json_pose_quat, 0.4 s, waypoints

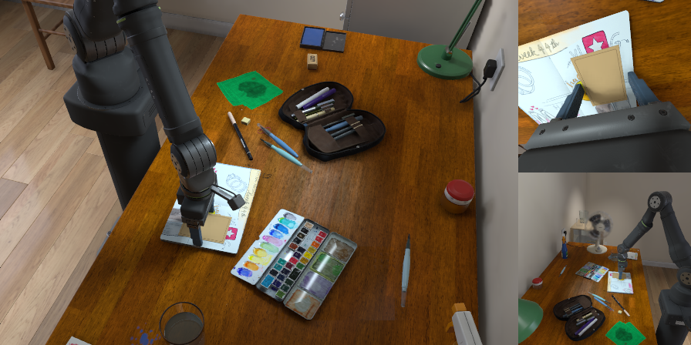R 314 361 23, 0 1 -100, 100 6 0, 82. Camera 884 644 903, -64 -17 -75, -27 96 1
{"arm": {"position": [0.314, 0.361, 0.023], "rotation": [0.003, -0.685, -0.729, -0.002], "gripper": 0.082}}

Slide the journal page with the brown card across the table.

{"arm": {"position": [0.347, 0.315, 0.014], "rotation": [-0.002, -0.684, -0.729, -0.001]}}
